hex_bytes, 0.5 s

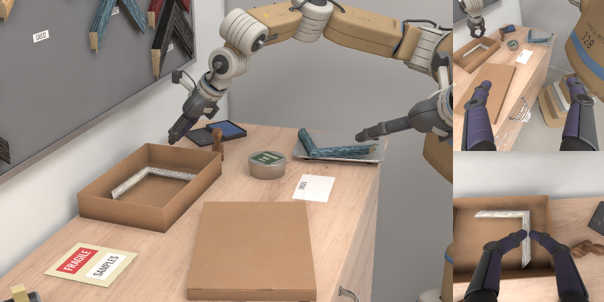R -130 498 1270, -54 79 28, 46 0 89, 2, tips 0 -10 146, 0 8 146. L 273 353 883, -17 56 81, 98 5 17, 126, tips 0 75 146, 0 -74 147. Camera 605, -1 39 92, 100 3 0

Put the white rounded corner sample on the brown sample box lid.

7FC7F68308107FF7E7A7A8006EF7FD80091D7FF8007FC802800800800000800800800800800800
